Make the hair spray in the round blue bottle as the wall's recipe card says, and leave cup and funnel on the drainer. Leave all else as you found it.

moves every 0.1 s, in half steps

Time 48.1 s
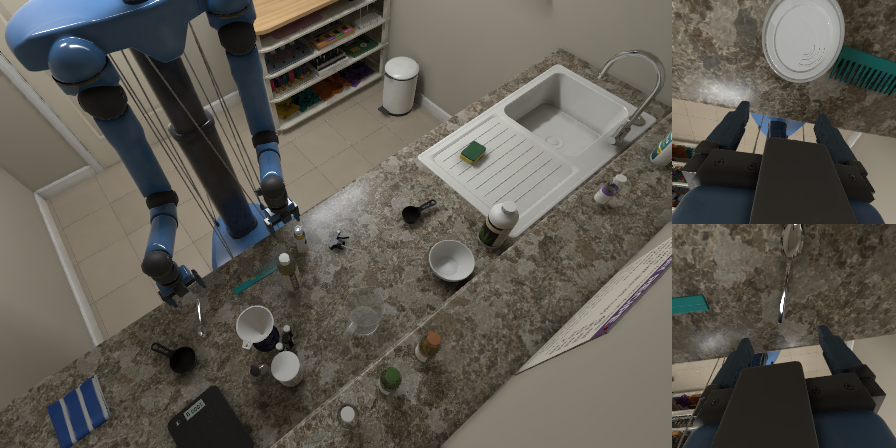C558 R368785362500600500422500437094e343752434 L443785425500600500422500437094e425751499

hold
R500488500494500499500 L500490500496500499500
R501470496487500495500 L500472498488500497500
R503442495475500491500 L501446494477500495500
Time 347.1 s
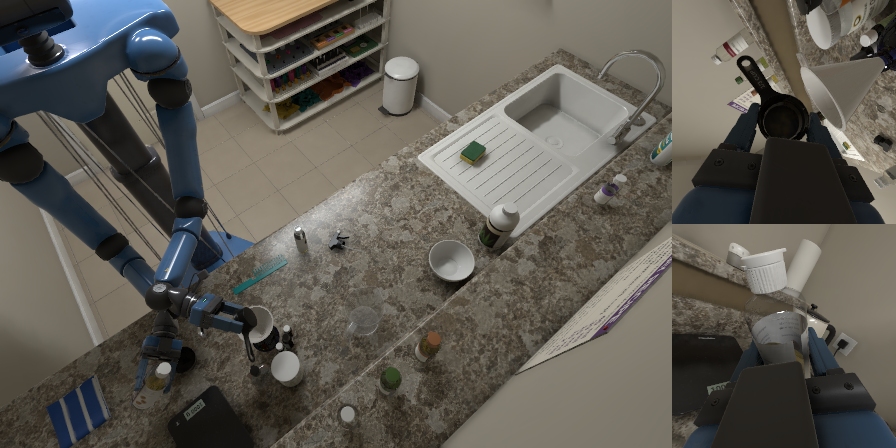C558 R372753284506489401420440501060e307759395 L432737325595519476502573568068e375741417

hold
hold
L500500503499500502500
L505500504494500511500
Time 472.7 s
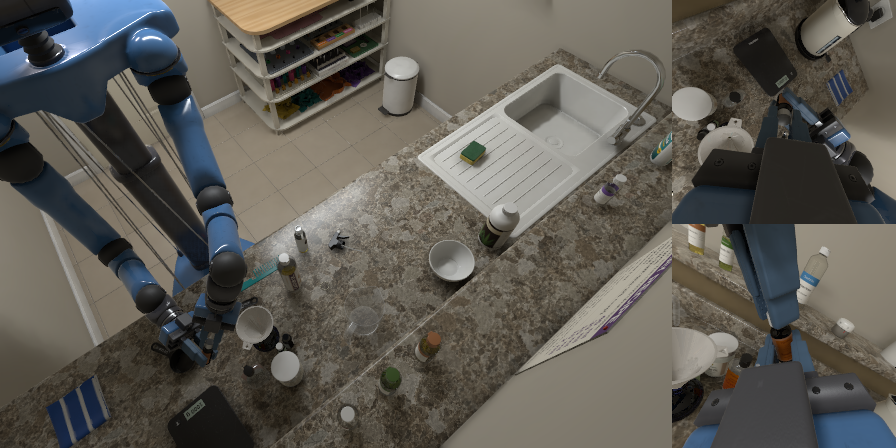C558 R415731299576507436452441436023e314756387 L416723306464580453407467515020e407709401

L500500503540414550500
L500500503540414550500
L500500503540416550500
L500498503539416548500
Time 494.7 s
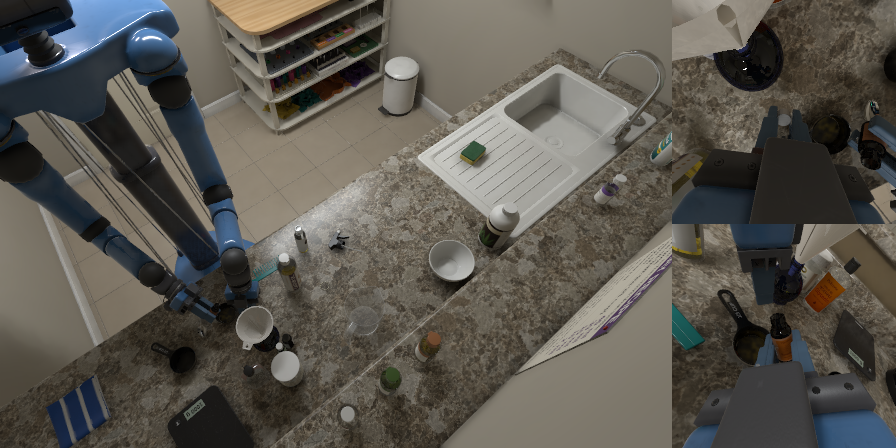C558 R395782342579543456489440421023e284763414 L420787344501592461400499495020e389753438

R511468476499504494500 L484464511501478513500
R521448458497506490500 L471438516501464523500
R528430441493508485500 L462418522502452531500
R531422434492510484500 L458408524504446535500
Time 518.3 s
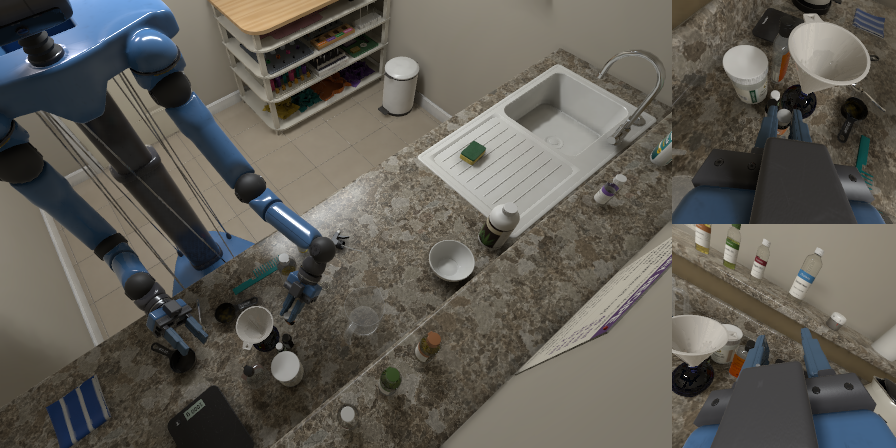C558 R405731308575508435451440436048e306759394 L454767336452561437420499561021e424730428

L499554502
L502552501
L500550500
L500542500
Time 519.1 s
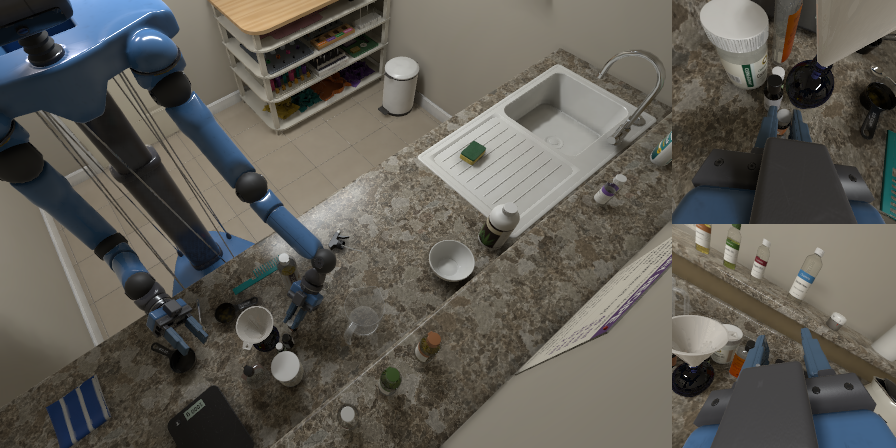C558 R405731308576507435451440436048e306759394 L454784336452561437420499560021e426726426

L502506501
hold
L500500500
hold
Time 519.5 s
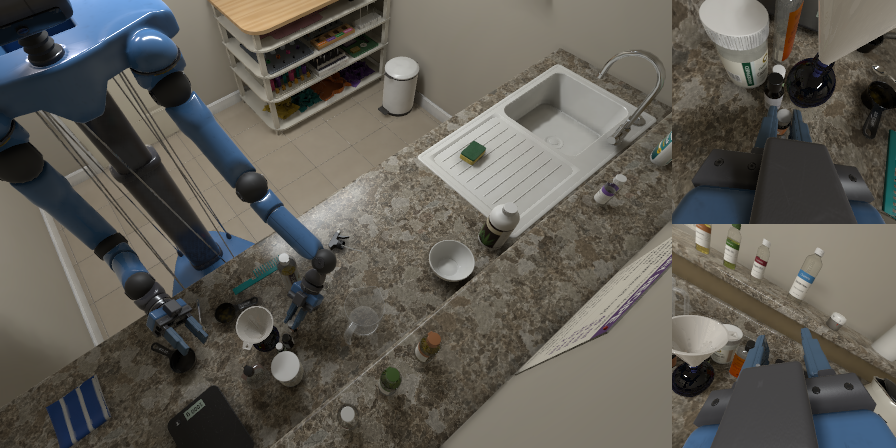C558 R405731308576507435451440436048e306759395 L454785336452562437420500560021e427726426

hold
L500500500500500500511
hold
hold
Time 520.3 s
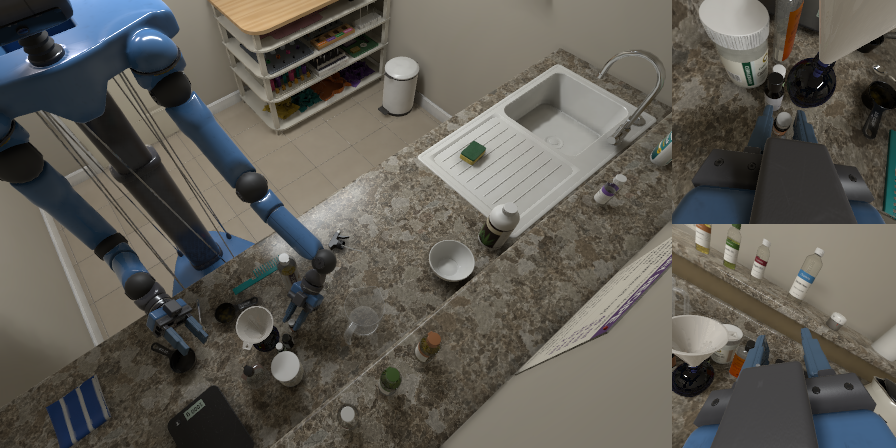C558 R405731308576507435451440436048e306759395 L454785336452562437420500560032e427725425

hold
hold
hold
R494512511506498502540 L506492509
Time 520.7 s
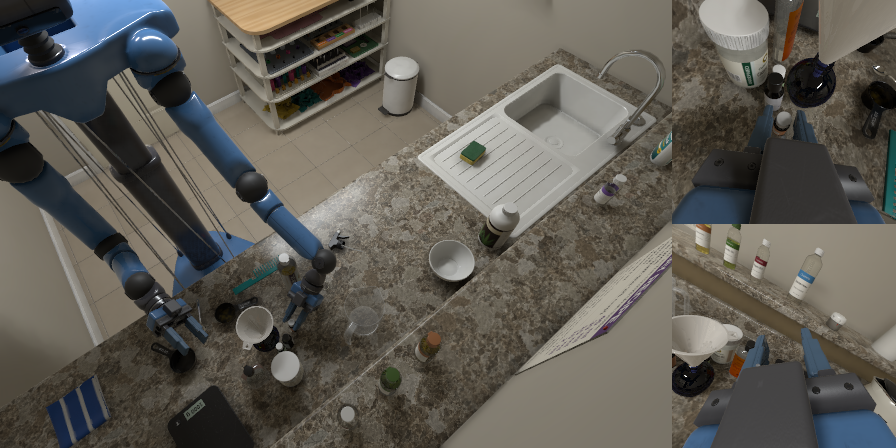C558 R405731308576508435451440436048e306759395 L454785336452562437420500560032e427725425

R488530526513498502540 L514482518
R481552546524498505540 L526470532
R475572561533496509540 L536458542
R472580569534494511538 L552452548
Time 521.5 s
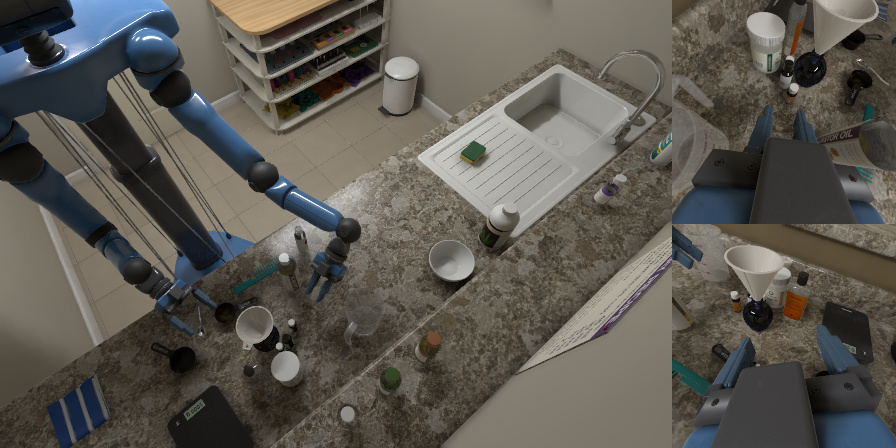C558 R394763334576545454462473412090e291763408 L474767353452562437420500560032e435724434

R471580570539492511500 L518448513
R471580570537492510500 L492446494
R470576567534494511500 L472444477
R476558552527496507500 L453446463
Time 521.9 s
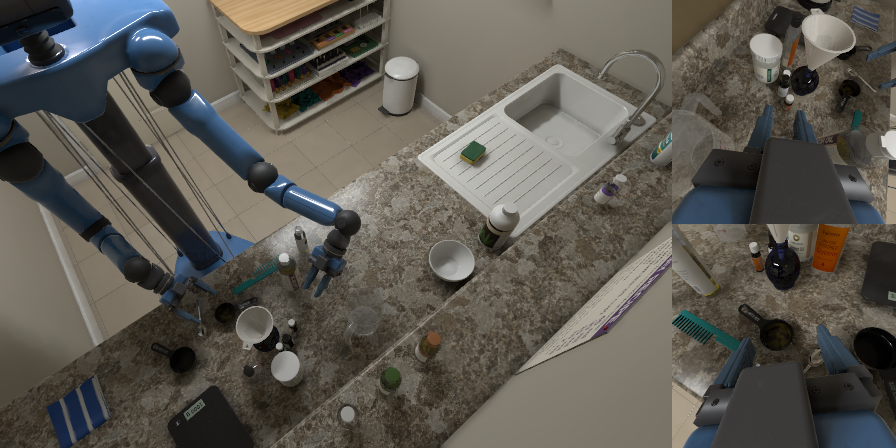C558 R388778348574560470467493406090e284763414 L472756351453562437420500560032e435724434

R485536534516498505500 L446450458
R494518515509498504500 L456460465
R499506504 L471472476
R502500501500500500500 L486488489
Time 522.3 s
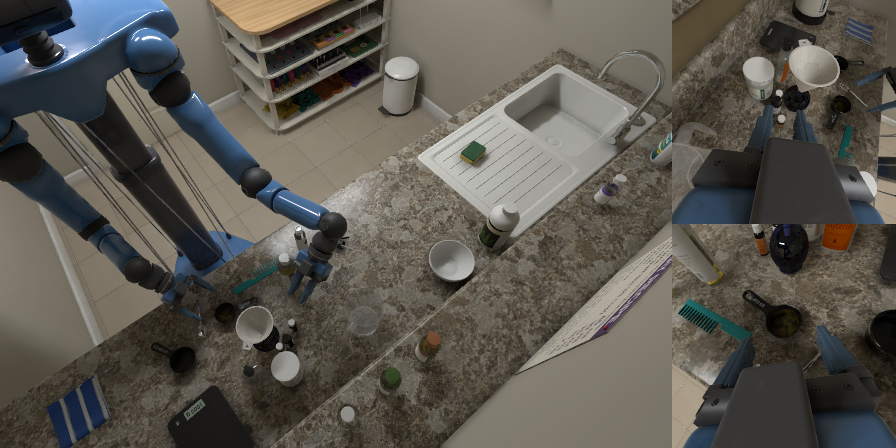C558 R386783352573564476469500405090e283762415 L462747344453562437420500560032e430726430

hold
hold
L500498500
hold
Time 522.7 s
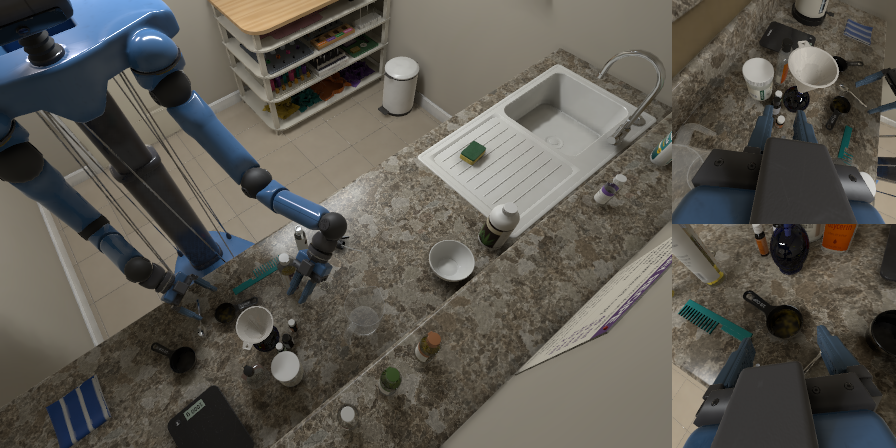C558 R386783353573564476469500405090e282762415 L462747344452562437420500560032e430726430

hold
hold
R498500499
hold
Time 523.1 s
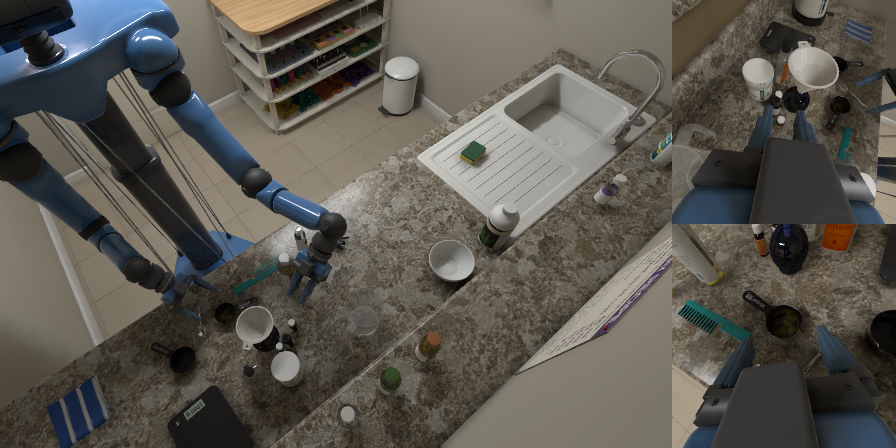C558 R386783352573564476469500405090e282762415 L462747344452562437420500560032e430726430

hold
R500498500
hold
R504502498
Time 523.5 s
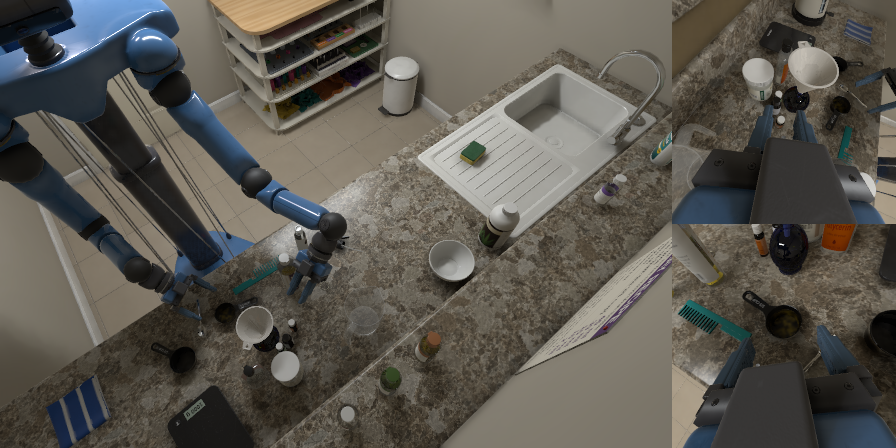C558 R386783352573564476468500405090e282762415 L462747344452562437420500560032e430726430

R510508497
R519516494
R530526490
R537534487
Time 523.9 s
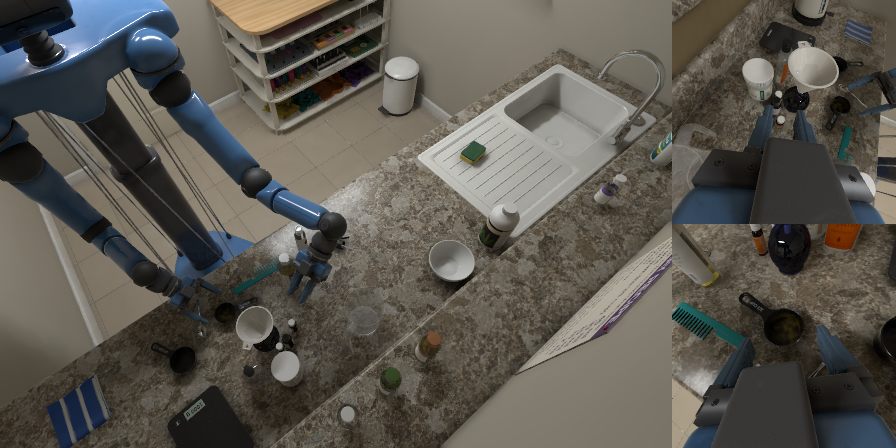C558 R390787351573564476469500405090e285763413 L462747344452562437420500560032e430726430

R539534487
R533530489
R526522492
R519516494
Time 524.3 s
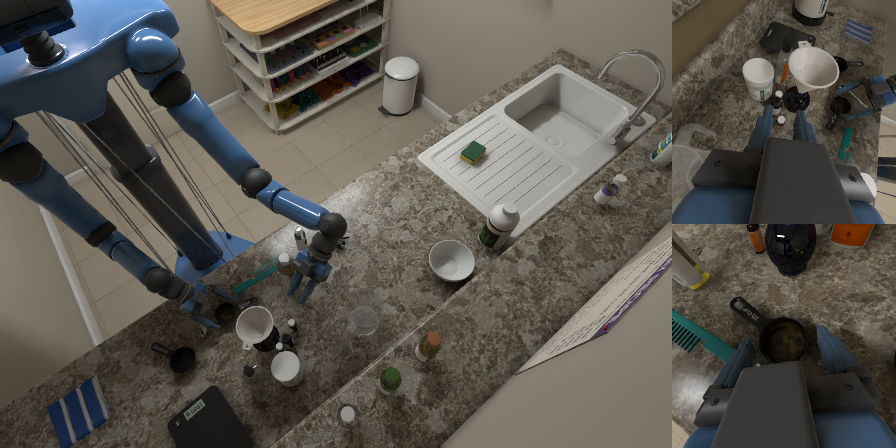C558 R399794348573564476469500405090e290763409 L462747344452562437420500560032e430726430

R512508497
R506504499
hold
hold
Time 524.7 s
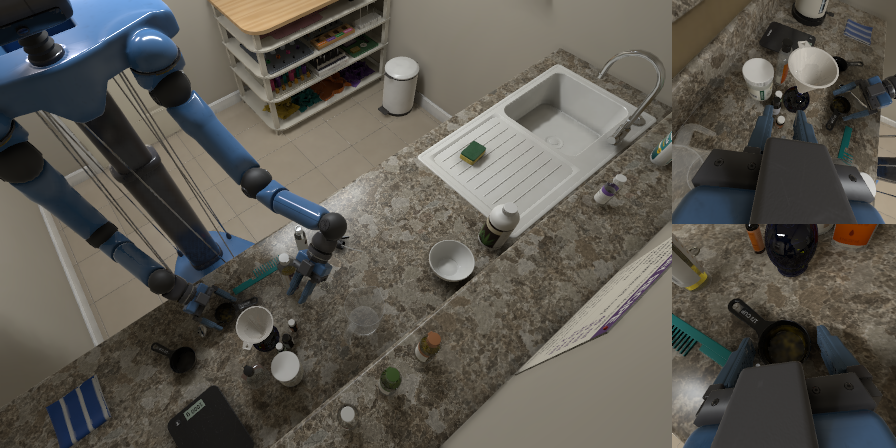C558 R400795348573564476469500405090e292763408 L462747344452562437420500560032e430726430

hold
hold
hold
R500500500501500498497
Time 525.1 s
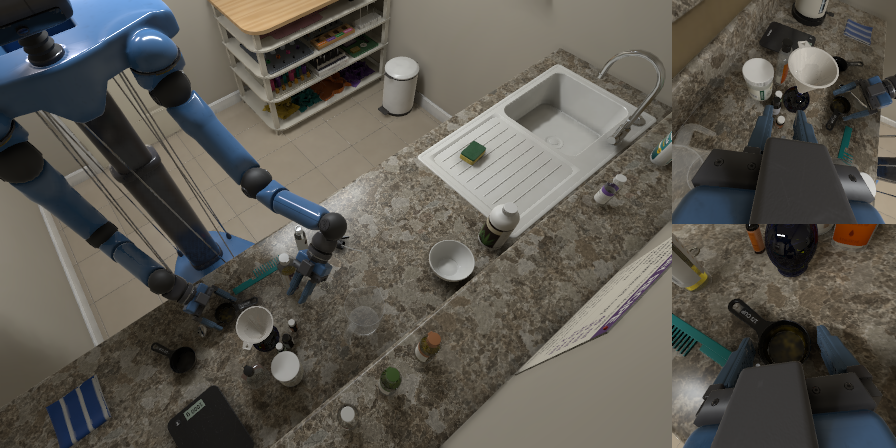C558 R400795348573564476469500405090e292763408 L462747344452562437420500560032e430726430

R500500500501500498496
hold
R498500499499500502497
hold
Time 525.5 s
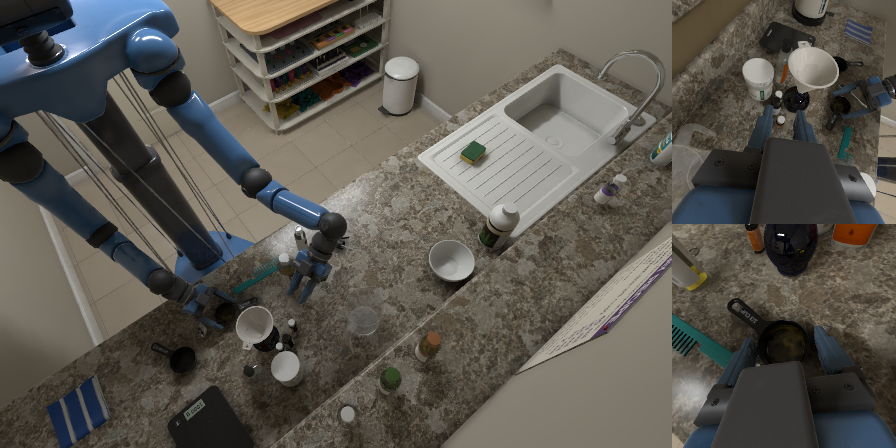C558 R400795348573564476469500405083e292763408 L462747344452562437420500560032e430726430

R499498502500500500497
hold
R500500500500500500497
hold
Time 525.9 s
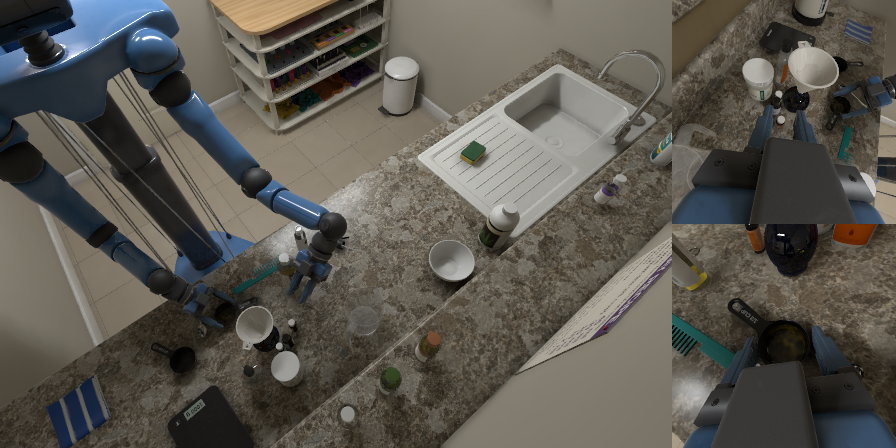C558 R400795348573564476469500405077e292763408 L462747344452562437420500560032e430726430

R500498500500500500497
hold
R500500500500500500497
hold
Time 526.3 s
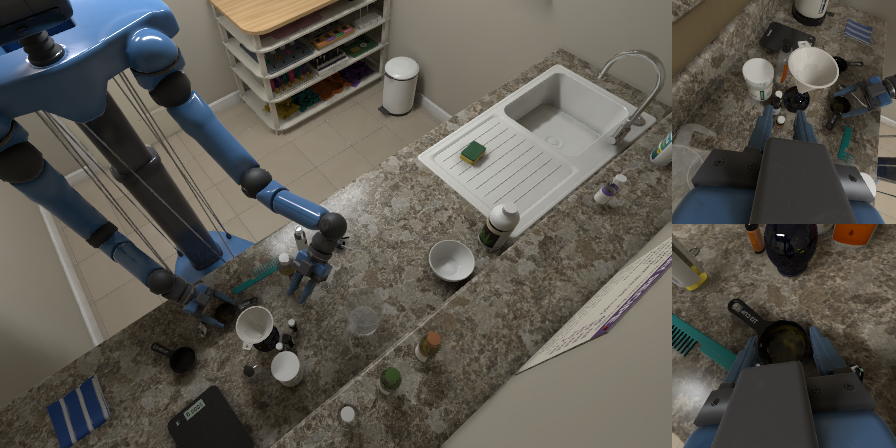C558 R400795348573564476469500405071e292763408 L462747344452562437420500560032e430726430

R500500500500500500497
hold
R499498502500500500497
hold
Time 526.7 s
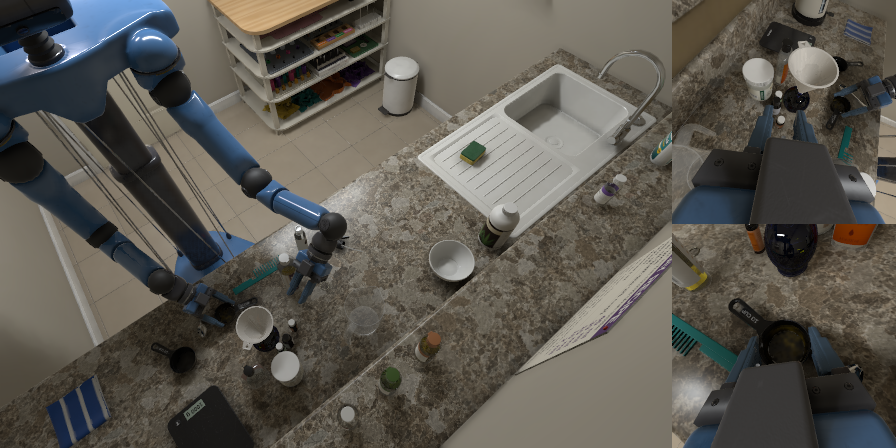C558 R400795348573564476468500405068e292763408 L462747344452562437420500560032e430726430

hold
R500500500
hold
hold
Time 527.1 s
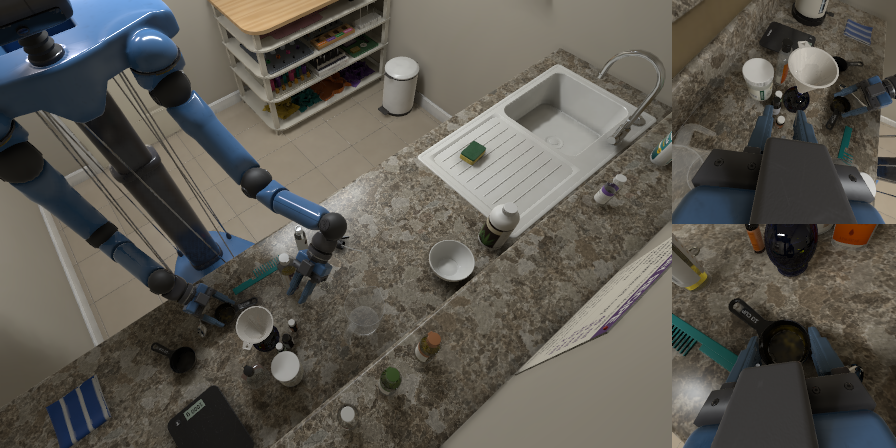C558 R400795348573564476469500405067e292763408 L462747344452562437420500560032e430726430

hold
hold
hold
hold
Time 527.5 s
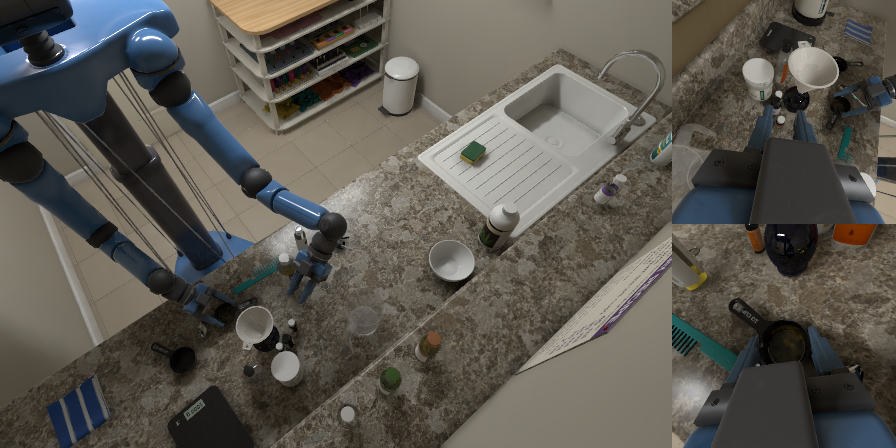C558 R400795348573564476469500405067e292763408 L462747344452562437420500560032e430726430

hold
R500488500
R500476500
R500460500
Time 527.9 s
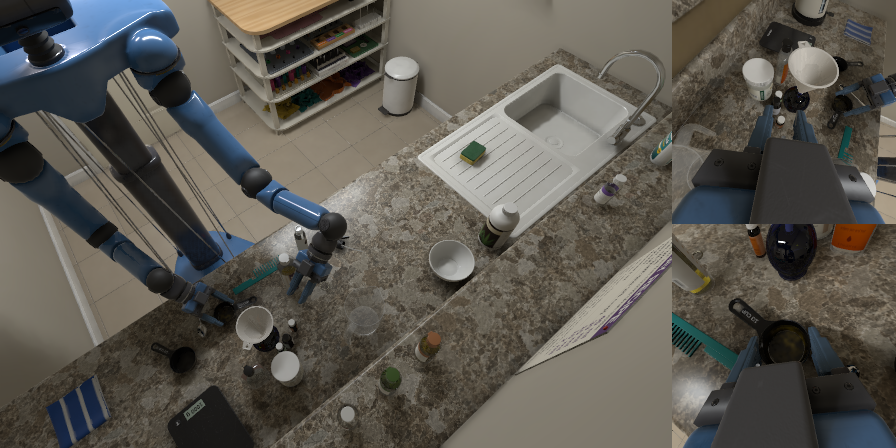C558 R400791348573564476469500405067e292763408 L462747344452562437420500560032e430726430

R500442500
R504428498500504500500
R508416496500508500500
R512402494500514500500
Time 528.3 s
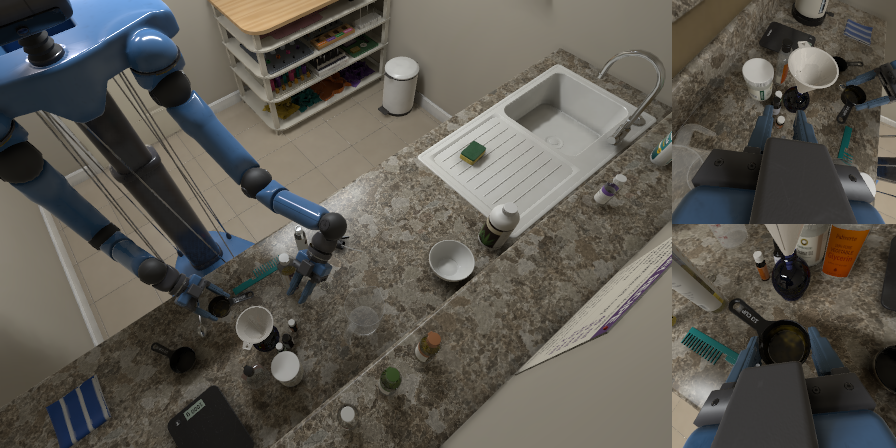C558 R401774347572564473464500407067e295762406 L462747344452562437420500560032e430726430

R516394492500518500500
R519392491500520500500
R523398489500520500500
R535412486500524500500
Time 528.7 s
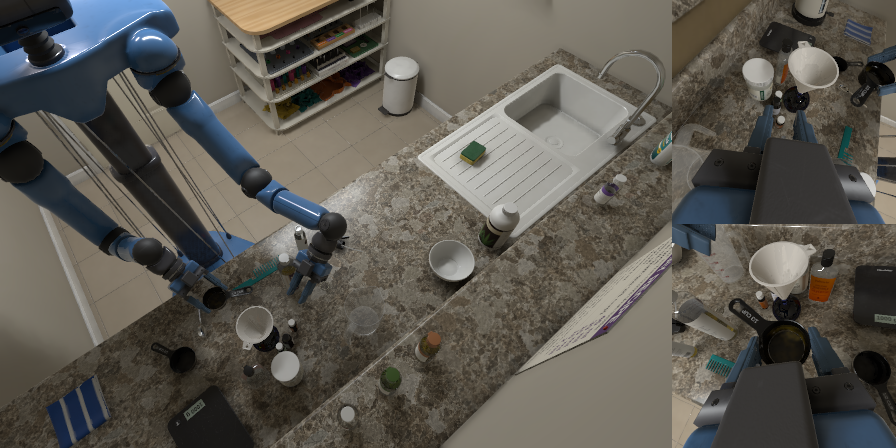C558 R405751345567564462450500413067e307760400 L462747344452562437420500560032e430726430

R546430482500530500500
R564450477500536500500
R579468471500540500500
R591486468500544500500
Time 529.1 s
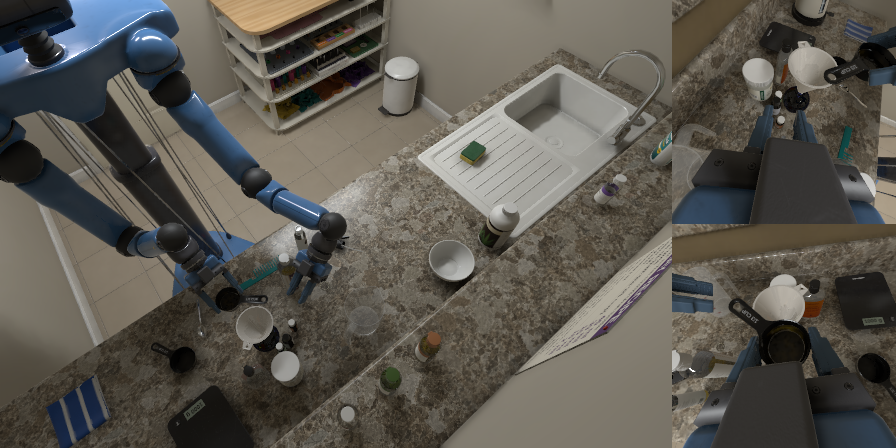C558 R421742339553564445428500431067e327753395 L462747344452562437420500560032e430726430

R594496467500548500500
R583500472500552500500
R567498477503552500500
R543496485512542494500
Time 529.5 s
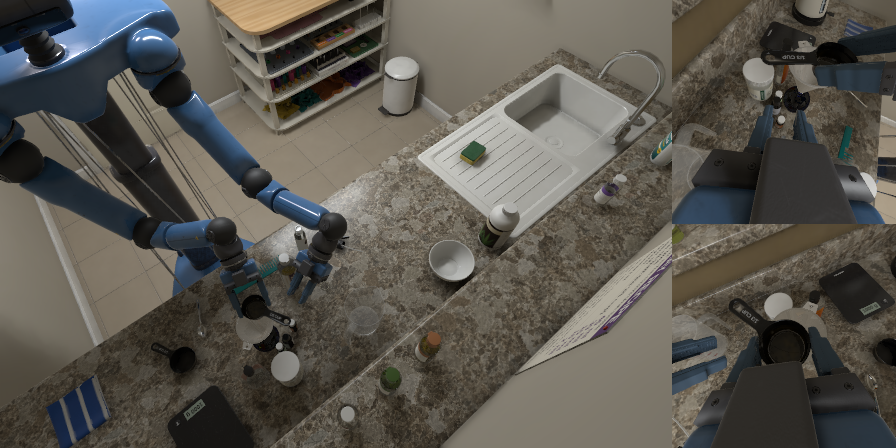C558 R438741333529566430407502463067e348738394 L463747344452562437420500560032e430726430

R523496489521528485500
R508494493532514477500
R500492497541504471500
R498490499543500469500
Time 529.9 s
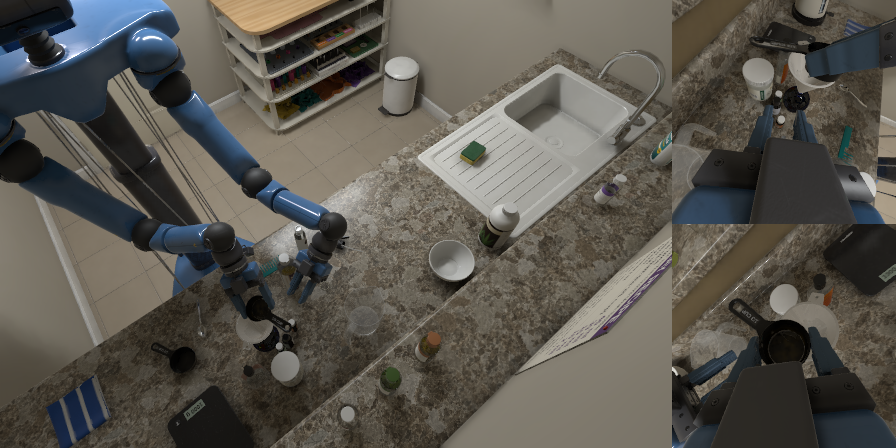C558 R440740332533575443406523476067e353732389 L462747344452562437420500560032e430726430

R498492499541498471500
R498494499541498471500
R497496498539500471500
R496496495537500473500
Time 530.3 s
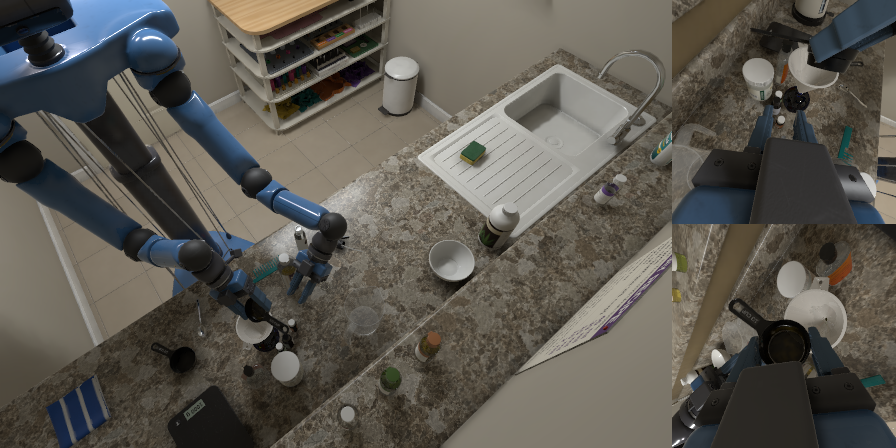C558 R439739332551580467414549487067e348733381 L462747344452562437420500560032e430726430

R496496495537498473500
R495496494537500473500
R495498494537500473500
R495498494539500471500
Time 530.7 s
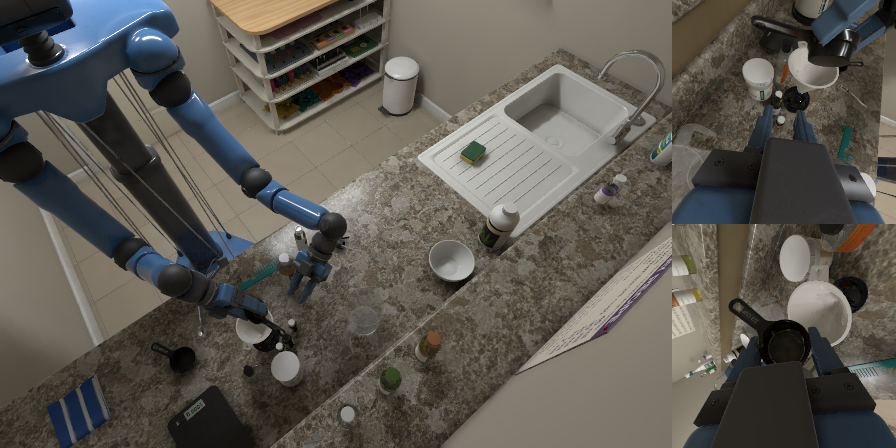C558 R438738330567574489426567503067e342735375 L462747344452562437420500560032e430726430

R493500492539500471500
R492500491540500470500
R491500488540500470500
R491500488543498469500
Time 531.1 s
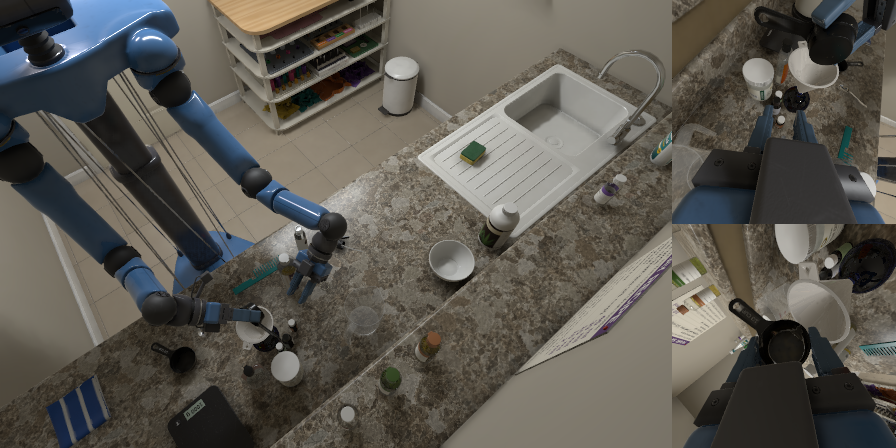C558 R437738328583555511445578529067e334739370 L462747344452562437420500560032e430726430

R491498488544498468500
R489498487544500468500
R488498486544500468500
R491496488535500473500
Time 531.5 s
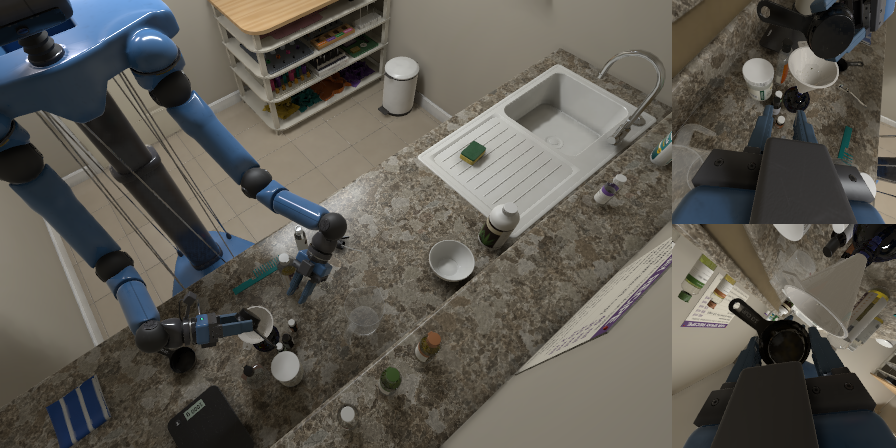C558 R434738325593527525463575555067e328741368 L462747344452562437420500560032e430726430

R493496492523500482500
R497498498512500491500
hold
R499498502
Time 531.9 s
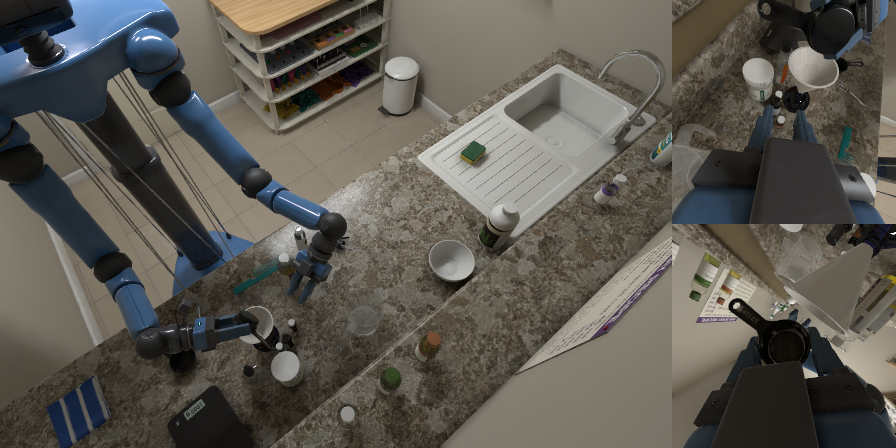C558 R434738324594519527468573560067e327741367 L462747344452562437420500560032e430726430

hold
hold
hold
hold
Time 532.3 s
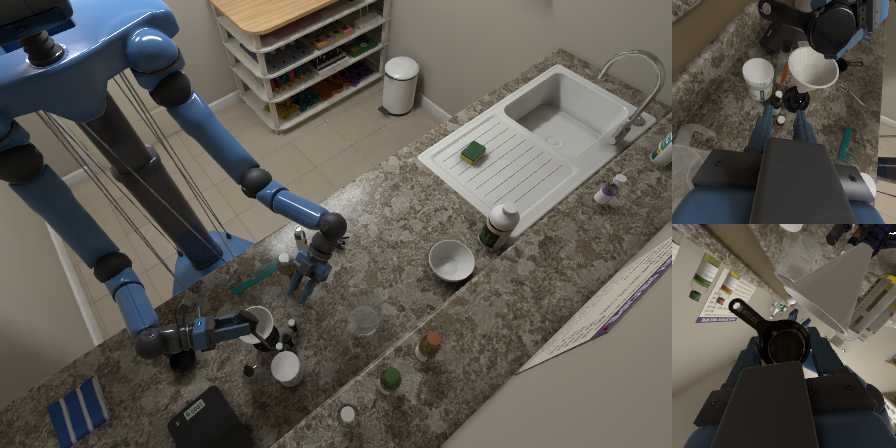C558 R434738324594520527468573560067e326742367 L462747344452562437420500560032e430726430

hold
hold
hold
hold
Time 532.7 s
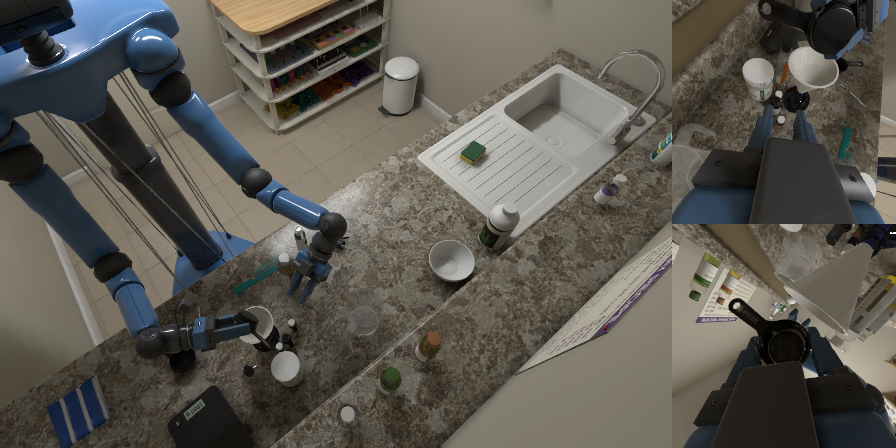C558 R434738324594520527468573560067e326742367 L462747344452562437420500560032e430726430

hold
hold
hold
hold
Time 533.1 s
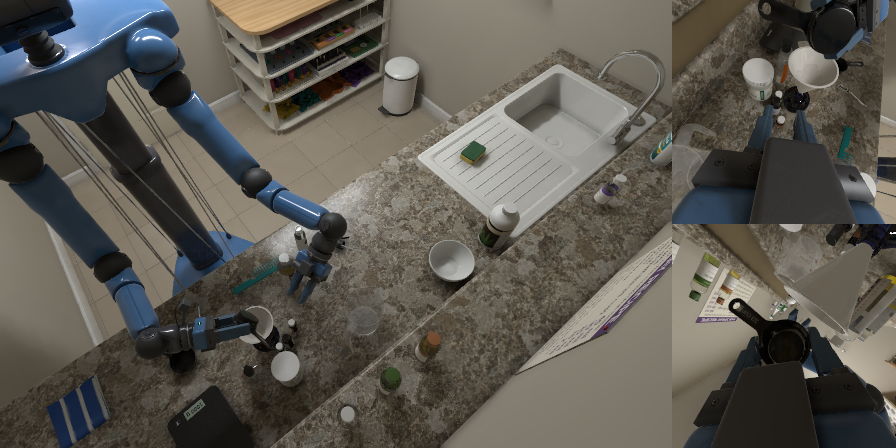C558 R434738324594520527468573560067e326742367 L462747344452562437420500560032e430726430

hold
hold
hold
hold
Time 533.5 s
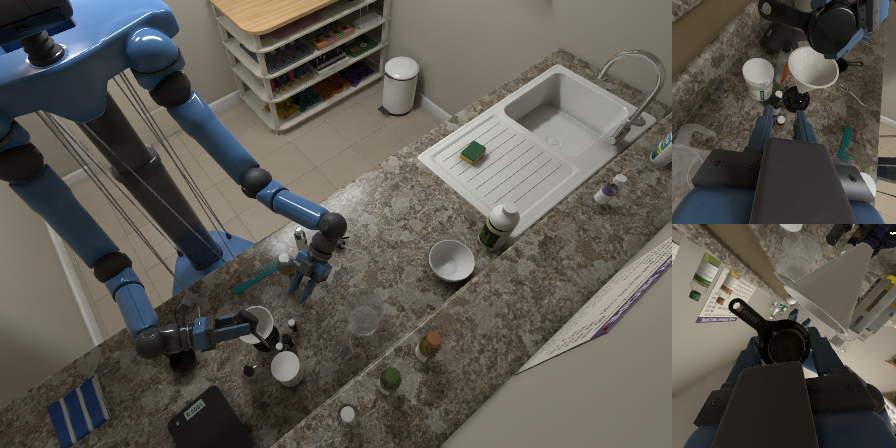C558 R434738324594520527468573560067e326742367 L462747344452562437420500560032e430726430

hold
hold
hold
hold
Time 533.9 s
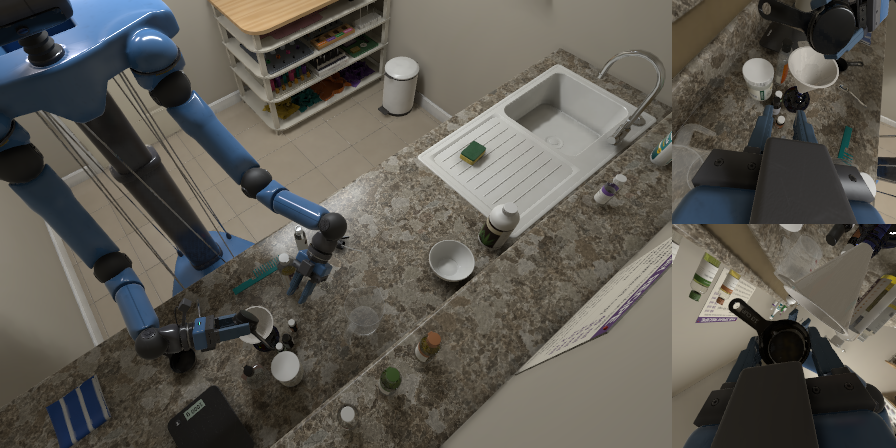C558 R434738324594520527468573560067e326742367 L462747344452562437420500560032e430726430

hold
hold
hold
hold
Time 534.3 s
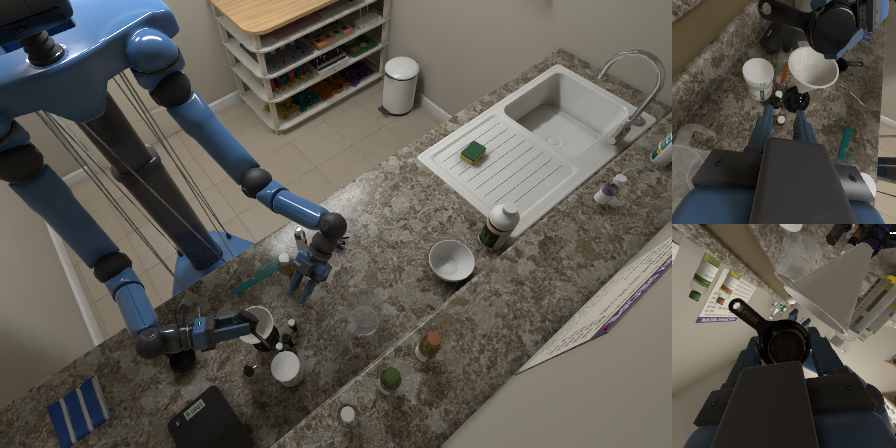C558 R434738324594520527468573560067e326742367 L462747344452562437420500560032e430726430

hold
hold
hold
hold
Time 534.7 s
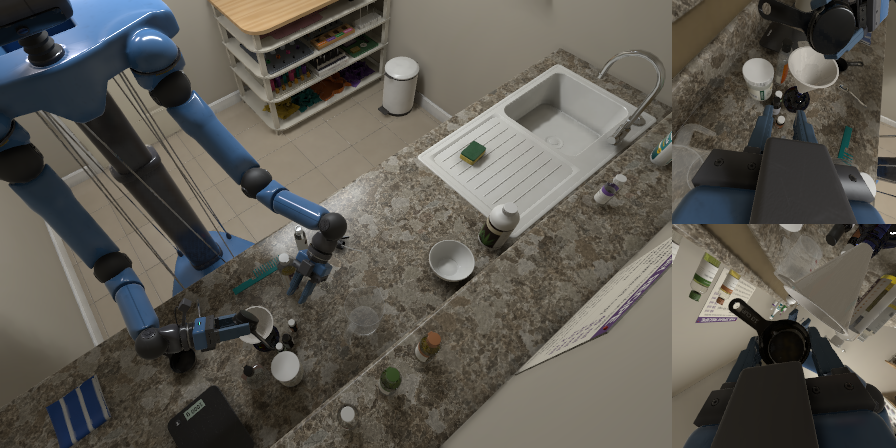C558 R434738324594520527468573560067e326742367 L462747344452562437420500560032e430726430

hold
hold
hold
hold
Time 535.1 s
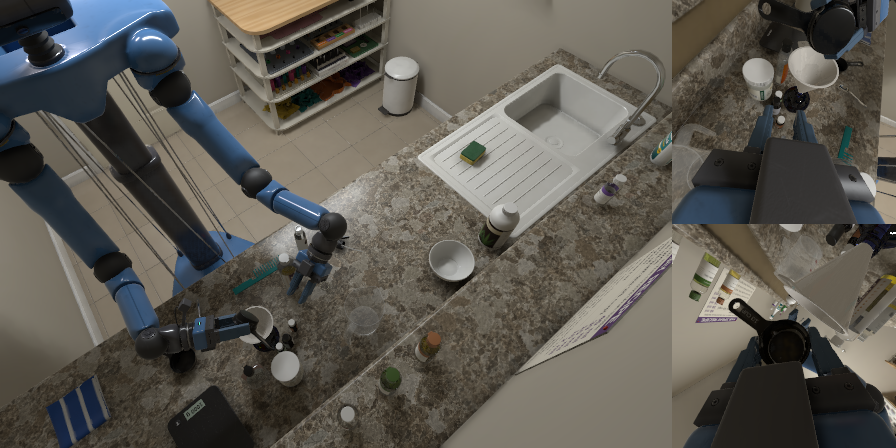C558 R434738324594520527468573560067e326742367 L462747344452562437420500560032e430726430

hold
hold
hold
R502500504491500506500 L487494511501494498540
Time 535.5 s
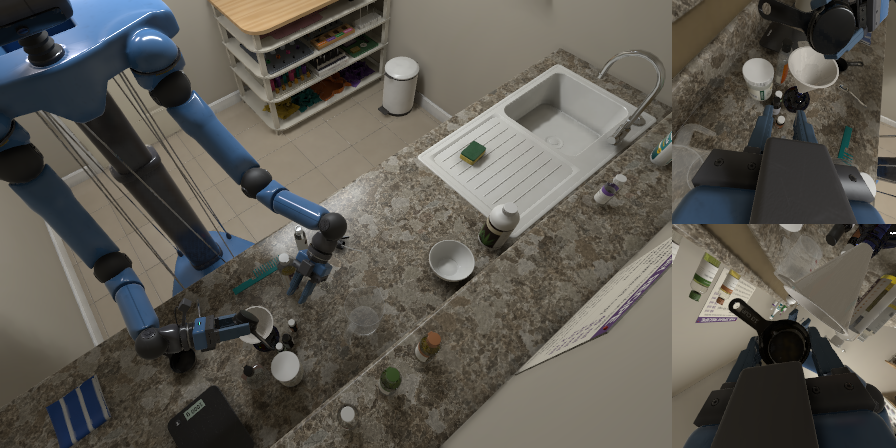C558 R434738324594520527467573559067e326742367 L462747344453562437420500560032e430726430

R506500509479500515500 L472488524501488498540
R508500513469500522500 L458480536501480498540
R508500516461500529500 L447474545501474498540
R509500519456500532500 L435474544498470499540
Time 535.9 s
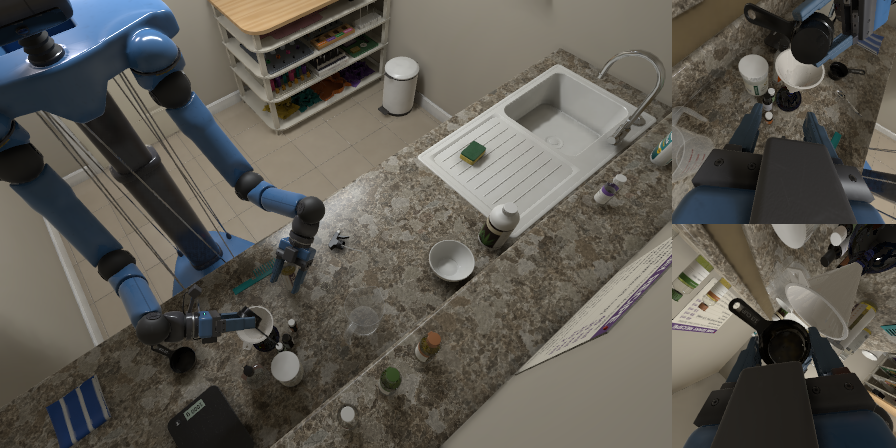C558 R436738327588543519453579540067e330741368 L452742352465563431411501545068e420740437

R510498517451500536500 L426478537496464499528
R509500514447500538500 L418486524492458501500
R511500513446500540500 L412494508487454501500
R509498512446502540500 L419504495484454501500
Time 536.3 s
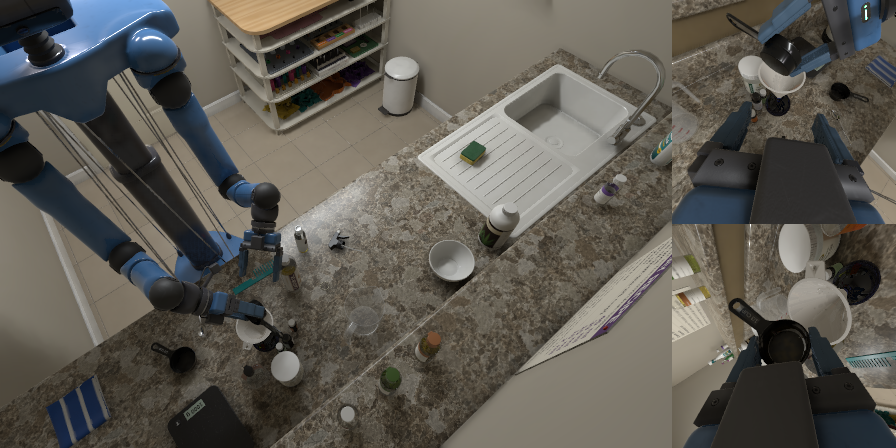C558 R438738330572570496431572509067e338737373 L434740356491558419401503513088e400754449

R507500510446502540500 L435520487482458501500
R506502509445500541500 L459540478482466501500
R506504509445500541500 L487560468482476501500
R505508506446500540500 L505576459482480501500
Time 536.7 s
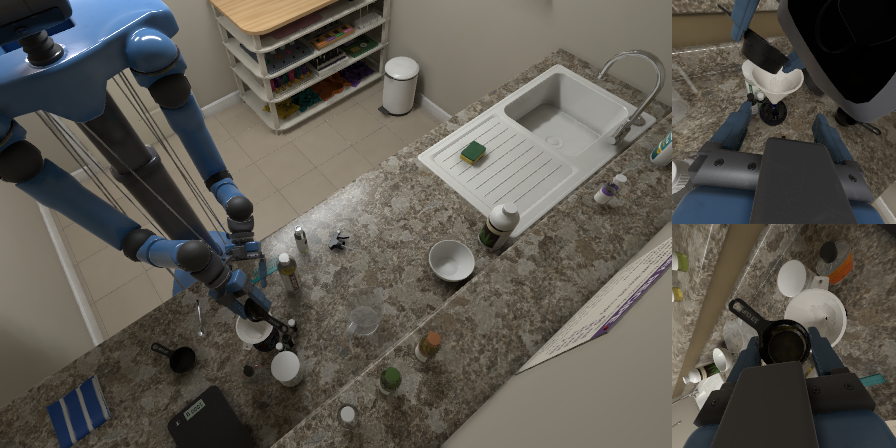C558 R439739332549580464413546484067e348733381 L427750350511546412401502489088e384761460

R503512502446500540500 L516586455483484500500
R503512500446500540500 L518580459486488499500
R500510500446500540500 L514558471490490500500
R484504491453500533500 L507534483494494501500
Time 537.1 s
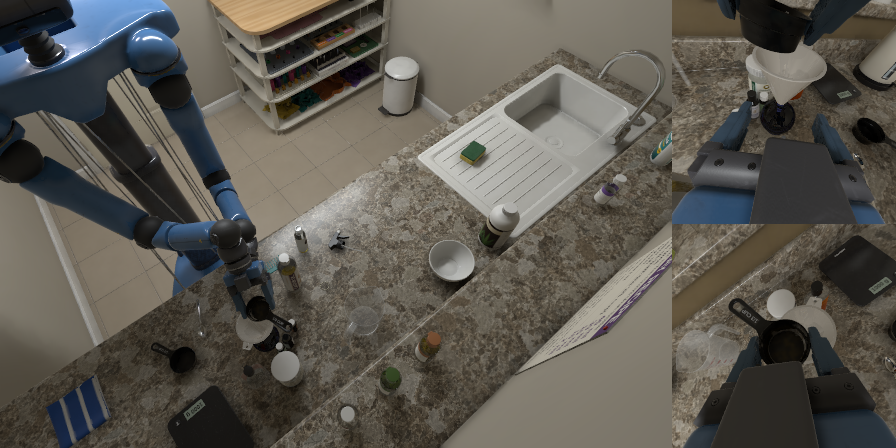C558 R439741332526570433404509472067e353732391 L430765342519538409402500480088e381761463

R456496472470500520500
R432488455486500509500 L500502500
R416482443495500504500
R411484439
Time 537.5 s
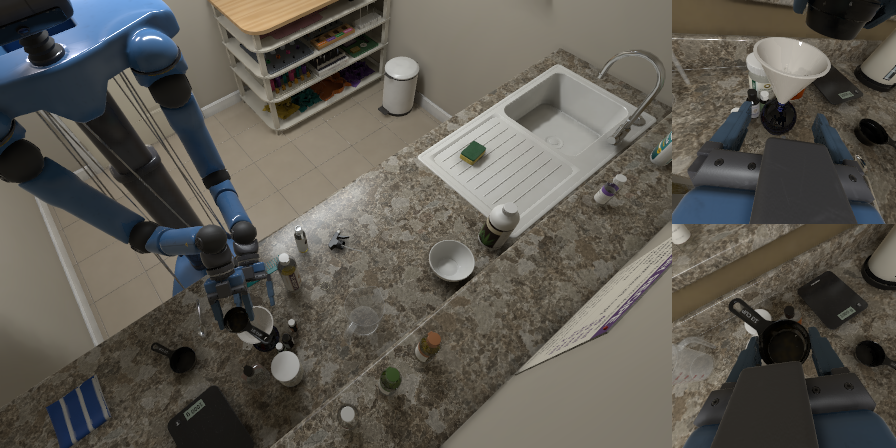C558 R424738322522564426404500472067e347738390 L431766342519537409402500480088e381761463

R410492441500498500500
R411502442
R411510442
R414518442
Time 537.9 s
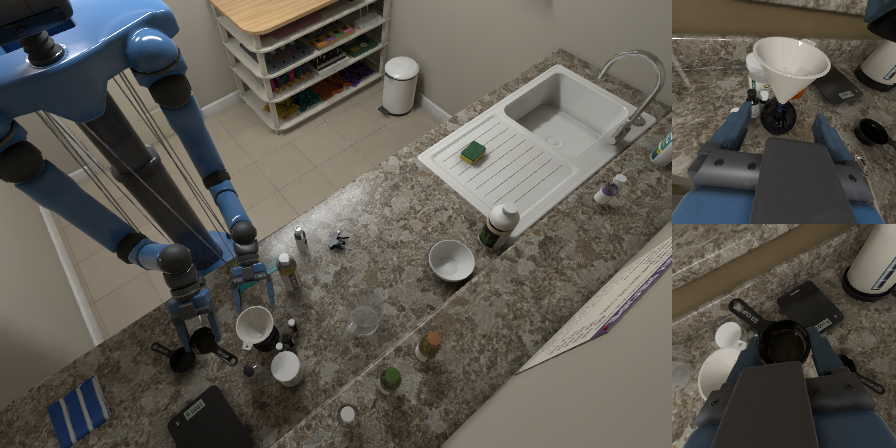C558 R404739309523564427404500470067e335745385 L431766342519537409402500480088e381761463

R414524442500500500500
R424524451
R445518464
R468510479
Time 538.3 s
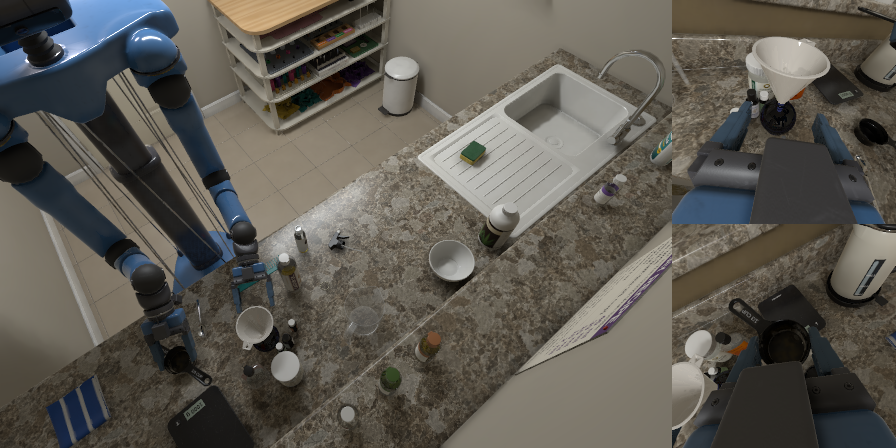C558 R390744299523564427405500470067e325750383 L430766342519537409402500480088e381761463

R488504493499500502500
hold
hold
hold
